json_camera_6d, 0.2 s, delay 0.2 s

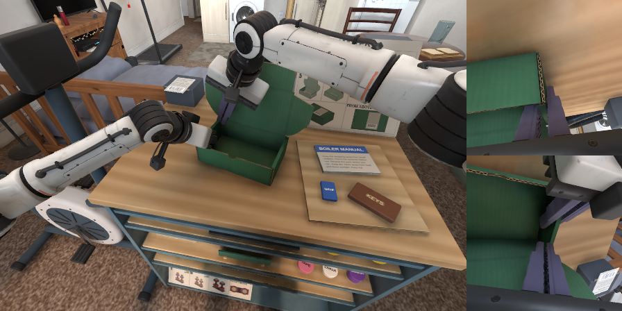R -29 -105 585, -26 38 89, -87 -50 -4, 3. L -67 -50 629, 31 4 95, -90 -30 31, 9. Base. Head 5 44. Camera 431, 0 -72 -69
{"right": {"position": [-0.029, -0.105, 0.585], "rotation": [-0.427, 0.780, -0.458, -0.866, -0.499, -0.043], "gripper": 0.003}, "left": {"position": [-0.067, -0.050, 0.629], "rotation": [-0.300, 0.952, 0.055, -0.901, -0.302, 0.312], "gripper": 0.009}, "base": [0.000, 0.000, 0.000], "head": [0.089, 0.766]}

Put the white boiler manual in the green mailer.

{"right": {"position": [0.031, -0.077, 0.543], "rotation": [-0.038, 0.873, -0.486, -0.950, -0.183, -0.254], "gripper": 0.040}, "left": {"position": [-0.067, -0.048, 0.631], "rotation": [-0.304, 0.951, 0.049, -0.900, -0.304, 0.313], "gripper": 0.008}, "base": [0.000, 0.000, 0.000], "head": [0.088, 0.765]}
